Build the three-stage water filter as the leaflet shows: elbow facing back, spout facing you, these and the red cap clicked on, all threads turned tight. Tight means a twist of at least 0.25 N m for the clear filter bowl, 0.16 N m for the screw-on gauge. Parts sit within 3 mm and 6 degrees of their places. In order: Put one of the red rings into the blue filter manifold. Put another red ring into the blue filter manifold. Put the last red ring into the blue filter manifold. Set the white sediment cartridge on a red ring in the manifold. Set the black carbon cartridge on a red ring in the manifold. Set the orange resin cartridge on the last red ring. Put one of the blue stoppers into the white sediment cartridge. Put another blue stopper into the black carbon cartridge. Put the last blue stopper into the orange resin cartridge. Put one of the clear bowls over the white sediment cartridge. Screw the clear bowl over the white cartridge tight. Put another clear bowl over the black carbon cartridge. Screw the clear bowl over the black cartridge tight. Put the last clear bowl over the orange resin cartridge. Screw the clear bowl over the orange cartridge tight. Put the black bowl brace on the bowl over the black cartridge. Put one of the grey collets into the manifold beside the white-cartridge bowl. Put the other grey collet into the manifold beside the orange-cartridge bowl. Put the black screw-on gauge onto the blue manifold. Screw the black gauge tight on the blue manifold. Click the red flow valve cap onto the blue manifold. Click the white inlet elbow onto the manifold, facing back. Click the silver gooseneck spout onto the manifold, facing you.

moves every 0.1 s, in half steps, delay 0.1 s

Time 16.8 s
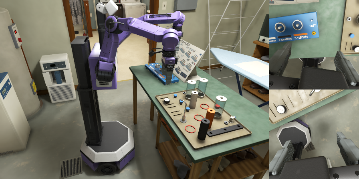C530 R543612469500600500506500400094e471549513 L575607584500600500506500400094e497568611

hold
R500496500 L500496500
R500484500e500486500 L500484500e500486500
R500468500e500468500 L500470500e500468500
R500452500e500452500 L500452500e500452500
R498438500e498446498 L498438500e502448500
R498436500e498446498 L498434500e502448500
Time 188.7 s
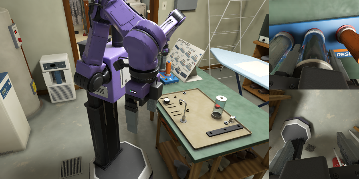C530 R506582348500600500448500415094e473519425 L561653627500600500488500401058e566548560

L500500498498648500500
L500500498498648500500
L500500500498648500500e473482516
L500500500500640500500
L500500500500600500500
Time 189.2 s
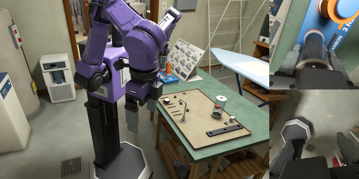C530 R506582348500600500448500415094e473519425 L561653627500600500408500461058e560544563

L500500500500554500500
hold
hold
hold
hold
L500500500500498500510
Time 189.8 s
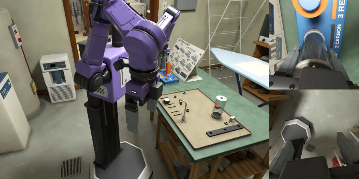C530 R506582348500600500448500415094e473519425 L561653627500600500401500484058e559543564

L500500500500488500500
L500500500500448500500
L500500500500402500500e526516486
L500500498500368500500
L500500500500354500500
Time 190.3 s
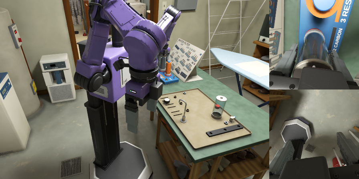C530 R506582348500600500448500415094e473519425 L561653627500600500412500452068e562545562

L500500500500350500500
L498500500500350500500e528522486
L498498500498350500500
L500500500498350500500
L502500500500348500500
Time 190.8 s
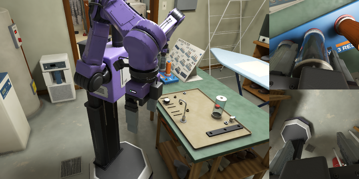C530 R506582348500600500448500415094e473519425 L561653627500600500501500400068e567549560

L500500500500348500500e520520488
L500500500500348500500
L500498500500350500500
L500500500500350500500
L500500500500350500500e513514493
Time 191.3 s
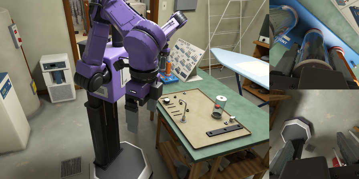C530 R506582348500600500448500415094e473519425 L561653627500600500584500446068e570552558

L500500500500348500500
L500500500500348500500
L500500500500348500500e511514494
L500500498500348500500
L500500498500350500500
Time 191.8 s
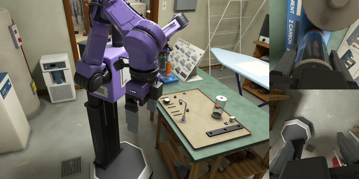C530 R506582348500600500448500415094e473519425 L561653627500600500587500550068e572554556

L500498500500350500500e507510494
L500498500500350500500
L498500500500356500500
L500500500500396500500
hold
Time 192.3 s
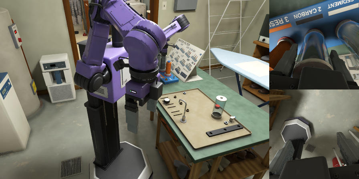C530 R506582348500600500448500415094e473519425 L561653627500600499497501600068e574556555

L500500500500480500500
hold
hold
hold
L500500500500502500487
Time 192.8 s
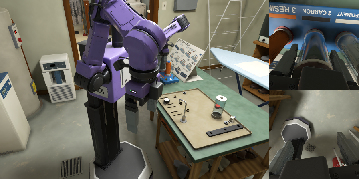C530 R506582348500600500448500415094e473519425 L561653627500600499473501596068e574556556

L500500500500512500500
L500500500500552500500e502502500
L500500500500598500500
L500500500500632500500
L500500500500646500500e495492503
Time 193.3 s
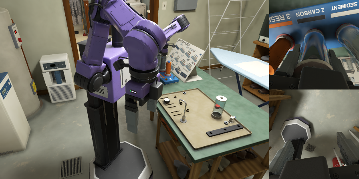C530 R506582348500600500448500415094e473519425 L561653627500600499517501599058e573556556

L500500500500652500500
L500500500500652500500e495494503
L500500500500652500500
L500500500500652498500
L500500500500652498500e491490506
